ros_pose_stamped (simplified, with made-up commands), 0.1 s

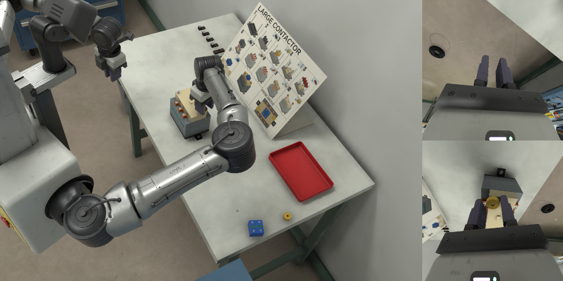R 580 -85 141, 0 -1 -100, -100 1 0, 31. L 430 198 175, 0 0 -100, 2 -100 0, 18. Base. Camera -124 -655 1188, 48 35 -81, 69 -72 9
right_pose: {position: {x: 0.5796, y: -0.0852, z: 0.1409}, orientation: {x: 0.705, y: -0.710, z: 0.005, w: 0.003}}
right_gripper: {position: 0.0306}
left_pose: {position: {x: 0.4304, y: 0.1983, z: 0.1751}, orientation: {x: -1.000, y: -0.012, z: 0.000, w: 0.000}}
left_gripper: {position: 0.0179}
base: {forward: 0.0000, left: 0.0000, turn_left: 0.000}

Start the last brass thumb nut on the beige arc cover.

right_pose: {position: {x: 0.5760, y: -0.1172, z: 0.1539}, orientation: {x: 0.761, y: -0.649, z: 0.005, w: 0.002}}
right_gripper: {position: 0.0356}
left_pose: {position: {x: 0.4305, y: 0.1979, z: 0.1751}, orientation: {x: -1.000, y: -0.012, z: 0.000, w: 0.000}}
base: {forward: 0.0002, left: 0.0001, turn_left: 0.000}
